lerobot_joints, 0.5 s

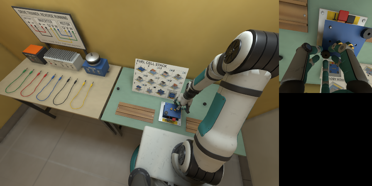R joints 2 32 130 1 19 -49, 445 -14 100, 0 1 -100, 71 71 0, 38, tips 0 -27 147, 25 -8 147, 16 22 146, -16 22 147, -25 -9 147. Torso joints 838. Base. Camera 8 204 909, 50 13 -86, 25 -97 0
{"j1.pos": 2.4, "j2.pos": 32.1, "j3.pos": 129.6, "j4.pos": 1.0, "j5.pos": 18.5, "j6.pos": -48.5, "grip.pos": 24, "thumb_x.pos": 0.0, "thumb_y.pos": -26.6, "thumb_z.pos": 146.8, "index_x.pos": 25.2, "index_y.pos": -7.9, "index_z.pos": 146.5, "middle_x.pos": 15.6, "middle_y.pos": 22.1, "middle_z.pos": 146.3, "ring_x.pos": -16.0, "ring_y.pos": 21.6, "ring_z.pos": 146.6, "little_x.pos": -25.3, "little_y.pos": -8.7, "little_z.pos": 146.6, "t1.pos": 838.5, "forward.pos": 0.0, "left.pos": 0.0, "turn_left.pos": 0.0}

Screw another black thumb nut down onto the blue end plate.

{"j1.pos": 2.4, "j2.pos": 32.2, "j3.pos": 129.5, "j4.pos": 0.9, "j5.pos": 18.5, "j6.pos": -108.0, "grip.pos": 24, "thumb_x.pos": 0.0, "thumb_y.pos": -26.7, "thumb_z.pos": 146.8, "index_x.pos": 25.8, "index_y.pos": -8.6, "index_z.pos": 146.7, "middle_x.pos": 15.7, "middle_y.pos": 22.2, "middle_z.pos": 146.2, "ring_x.pos": -16.1, "ring_y.pos": 21.7, "ring_z.pos": 146.5, "little_x.pos": -25.6, "little_y.pos": -8.7, "little_z.pos": 146.7, "t1.pos": 838.5, "forward.pos": 0.0, "left.pos": 0.0, "turn_left.pos": 0.0}
